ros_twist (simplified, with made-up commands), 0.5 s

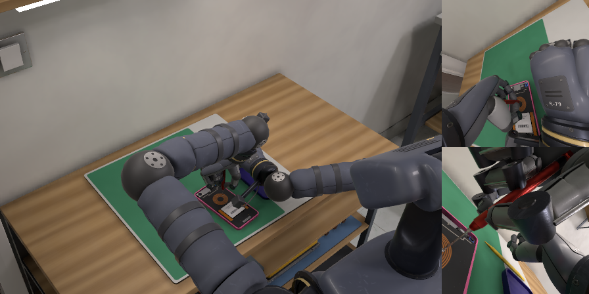R 688 13 835, 77 -5 -64, 62 31 73, 0, tips 35 65 102, 21 42 64, 5 40 64, -10 38 59, -22 38 55. L 557 88 845, -18 -7 -98, -72 -66 18, 0, tips 18 -36 107, 19 -57 108, 6 -45 63, -11 -43 56, -22 -42 51. Base. Camera -283 470 1796, 69 -31 -66, -39 -92 2

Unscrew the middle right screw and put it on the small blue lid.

right_twist: {linear: {x: 0.000, y: 0.000, z: 0.000}, angular: {x: 0.00, y: 0.00, z: 0.00}}
right_gripper: {position: 0.000}
right_thumb: {thumb_x: 0.000, thumb_y: 0.000, thumb_z: 0.000}
right_index: {index_x: 0.000, index_y: 0.000, index_z: 0.000}
right_middle: {middle_x: 0.000, middle_y: 0.000, middle_z: 0.000}
right_ring: {ring_x: 0.000, ring_y: 0.000, ring_z: 0.000}
right_little: {little_x: 0.000, little_y: 0.000, little_z: 0.000}
left_twist: {linear: {x: 0.000, y: -0.001, z: 0.000}, angular: {x: 0.00, y: 0.00, z: 0.59}}
left_gripper: {position: 0.000}
left_thumb: {thumb_x: 0.000, thumb_y: 0.000, thumb_z: 0.000}
left_index: {index_x: 0.000, index_y: 0.000, index_z: 0.000}
left_middle: {middle_x: 0.000, middle_y: 0.000, middle_z: 0.000}
left_ring: {ring_x: 0.000, ring_y: 0.000, ring_z: 0.000}
left_little: {little_x: 0.000, little_y: 0.000, little_z: 0.000}
cmd_vel: {linear: {x: 0.000, y: 0.000}, angular: {z: 0.000}}
